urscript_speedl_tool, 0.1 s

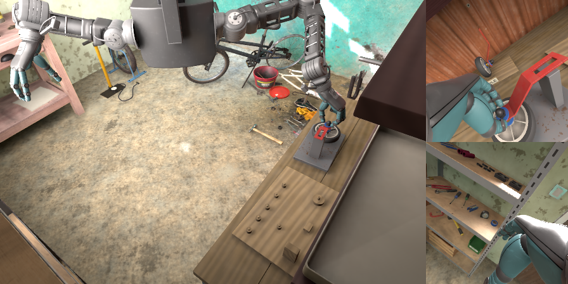R -561 479 757, 12 99 -8, -49 -1 -87, 96, tips 15 -12 123, 21 106 124, 4 106 125, -13 107 122. L 418 771 869, -1 100 0, -81 0 58, 24, tips 17 -27 124, 25 -67 125, 7 -66 125, -10 -40 61. Base. Camera 882, -4 70 71, 100 6 0

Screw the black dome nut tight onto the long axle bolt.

speedl(in_tool([0.000, 0.000, 0.000, 0.00, 0.00, 0.00]), a=5) # right
rq_move(0) # right
set_thumb([0.000, 0.000, 0.000]) # right
set_index([0.000, 0.000, 0.000]) # right
set_middle([0.000, 0.000, 0.000]) # right
set_ring([0.000, 0.000, 0.000]) # right
speedl(in_tool([-0.003, 0.003, 0.011, 0.00, 0.01, -0.47]), a=5) # left
rq_move(189) # left
set_thumb([-0.009, 0.007, 0.002]) # left
set_index([0.000, 0.000, 0.000]) # left
set_middle([0.000, 0.000, 0.000]) # left
set_ring([0.000, -0.006, 0.014]) # left
set_base([0.000, 0.000, 0.00])
